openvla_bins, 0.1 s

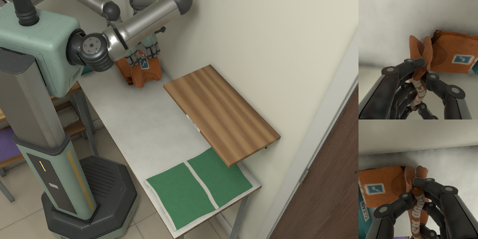R -135 -325 1739, 13 55 83, 52 67 -53, 4, tips 0 -9 145, 23 1 145, 0 13 148, -23 4 146. L -219 -282 1710, 23 49 84, -54 -66 53, 5, tips 0 11 145, 23 2 145, 0 -12 147, -23 -3 146. Base. Camera 2130, 1 -62 -78

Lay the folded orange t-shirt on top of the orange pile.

126 125 130 128 128 128 0 128 128 128 128 128 128 128 128 128 128 128 128 126 126 131 128 128 128 0 128 128 128 128 128 128 128 128 128 128 128 128 128 128 128
